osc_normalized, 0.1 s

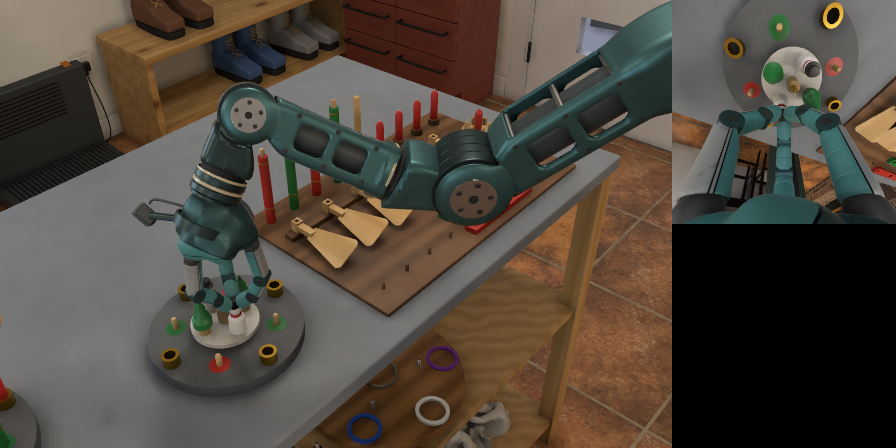R 345 493 94, 2 -4 -100, 25 -97 4, 5, tips 0 -12 151, 7 4 152, -10 6 152. Base. Camera -298 685 690, 70 -38 -60, -51 -86 -5

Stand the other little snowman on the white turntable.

[0.000, 0.000, -0.013, 0.000, 0.000, 0.000, 1.00, 0.000, 0.000, 0.000, 0.000, 0.000, 0.000, 0.000, 0.000, 0.000, 0.000, 0.000, 0.000]
